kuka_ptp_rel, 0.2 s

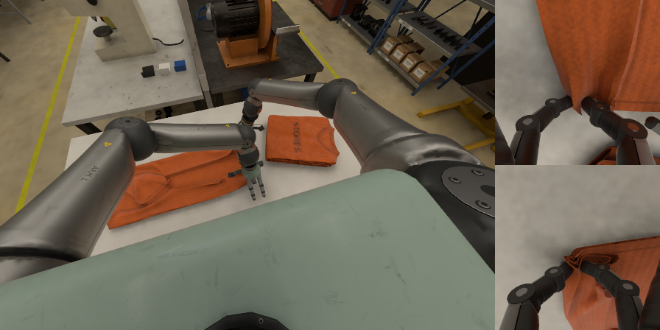R joints 69 24 -95 60 -61 6 -54, 586 -117 20, -6 31 -95, -100 0 7, 7, tips 0 -14 145, 23 100 131, 0 11 147, -23 103 129. L joints 72 -6 -111 82 -63 -17 -3, 392 -125 20, 3 -9 -100, 100 0 3, 7, tips 0 14 145, 23 -103 129, 0 -11 147, -23 -103 129. Torso joints 854. Base. Camera 115 -19 740, 42 -13 -90, -29 -96 0

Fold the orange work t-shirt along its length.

R: GRIP(0.0)
R: SET_thumb({thumb_x 0.0, thumb_y 2.2, thumb_z 0.1})
R: SET_middle({middle_x 0.0, middle_y -2.4, middle_z 0.0})
L: PTP_REL {A1 0.04, A2 -0.01, A3 0.02, A4 -0.18, A5 0.02, A6 0.12, A7 -0.16}
L: GRIP(0.0)
L: SET_thumb({thumb_x 0.0, thumb_y -3.8, thumb_z -0.5})
L: SET_middle({middle_x 0.0, middle_y 3.1, middle_z -0.6})
